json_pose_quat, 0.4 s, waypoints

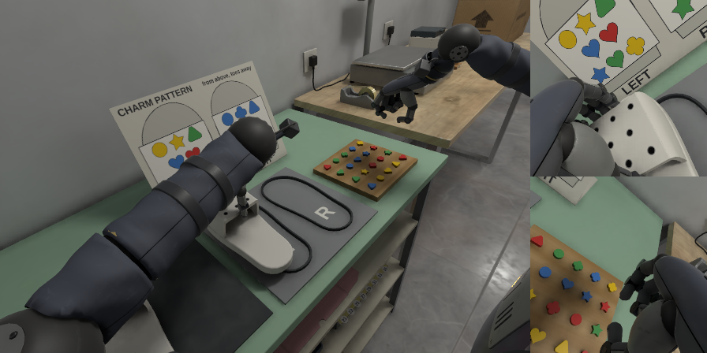R 477 -390 136, 0 0 -100, 100 -1 0, 16, tips 17 25 106, 17 69 107, 6 43 74, -10 40 66, -21 39 60. L 574 80 115, 11 0 -99, -99 0 -11, 78, tips 16 2 125, 21 -92 125, 4 -92 125, -12 -92 121, -27 -86 110. Camera 158 303 491, 64 -50 -58, -67 -74 -10
{"right": {"position": [0.477, -0.390, 0.136], "rotation": [0.002, -0.712, -0.702, 0.001], "gripper": 0.016, "thumb": [0.017, 0.025, 0.106], "index": [0.017, 0.069, 0.107], "middle": [0.006, 0.043, 0.074], "ring": [-0.010, 0.040, 0.066], "little": [-0.021, 0.039, 0.060]}, "left": {"position": [0.574, 0.080, 0.115], "rotation": [0.042, -0.707, 0.705, -0.039], "gripper": 0.078, "thumb": [0.016, 0.002, 0.125], "index": [0.021, -0.092, 0.125], "middle": [0.004, -0.092, 0.125], "ring": [-0.012, -0.092, 0.121], "little": [-0.027, -0.086, 0.110]}}

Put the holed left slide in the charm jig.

{"left": {"position": [0.575, 0.040, 0.116], "rotation": [0.056, -0.713, 0.697, -0.053], "gripper": 0.064, "thumb": [0.014, -0.025, 0.125], "index": [0.021, -0.077, 0.125], "middle": [0.004, -0.084, 0.125], "ring": [-0.012, -0.086, 0.121], "little": [-0.028, -0.089, 0.109]}}
